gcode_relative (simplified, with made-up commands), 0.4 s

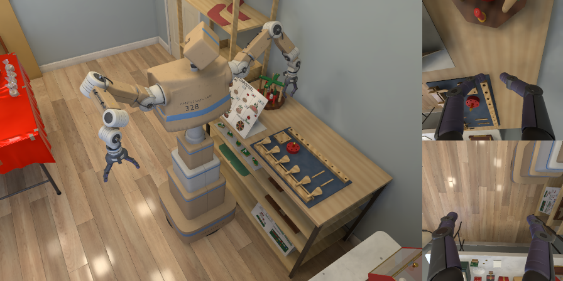R 288 -520 347, 0 0 -100, 0 100 0, 126, tips 0 -74 146, 0 74 147. L 85 669 186, 12 -3 -99, 12 99 -1, 26, tips 0 22 146, 0 -21 147. Base. Camera 1194 -628 1417, -59 37 -72, 52 86 2

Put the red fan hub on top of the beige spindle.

T2 G91 G1 X83.8 Y-53.7 Z-26.5 A0.2 B-3.9 C7.2 S25.7
